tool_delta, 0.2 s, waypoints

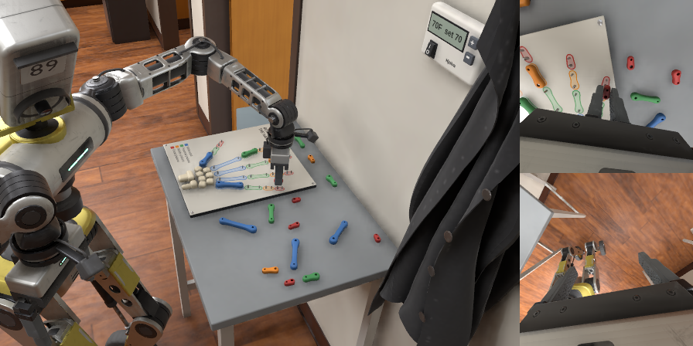R -281 615 442, 0 100 0, -24 0 -97, 110. L 64 858 1037, -1 100 0, -6 0 -100, 13. Base. Camera 910, 1 63 78, 100 -1 0

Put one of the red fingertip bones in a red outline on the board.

R499501500 L504498508500501500487 B499500500
